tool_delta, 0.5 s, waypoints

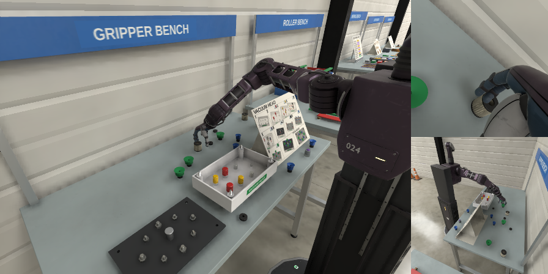R -33 528 935, 0 100 -1, -67 1 74, 63, tips 12 1 104, 20 77 105, 5 77 105, -8 34 56, -18 32 50. Base. Camera 635, -1 47 88, 100 3 0

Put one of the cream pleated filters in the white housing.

R450595525499500571499t500500500i500500500m499500500r500501500l500500500 B500500500
